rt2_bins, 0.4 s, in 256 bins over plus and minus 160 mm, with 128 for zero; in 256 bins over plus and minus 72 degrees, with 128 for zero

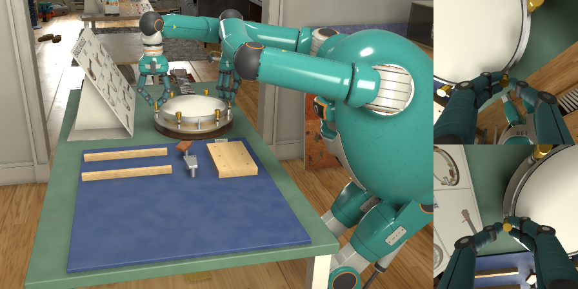R 647 -138 89, 0 0 -100, -100 1 0, 7, tips 0 -13 145, 12 12 146, -12 12 146. L 411 -159 88, 0 0 -100, -63 -78 0, 8, tips 0 13 145, 12 -12 145, -12 -12 146. Base. Camera 601 1279 568, -9 -91 -41, -99 10 0

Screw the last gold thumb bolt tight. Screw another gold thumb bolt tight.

0 127 127 128 128 128 43 255 128 128 128 128 128 128 128 128 128 128 129 128 128 128 43 255 128 128 128 128 128 128 128 128 128 128 128 128
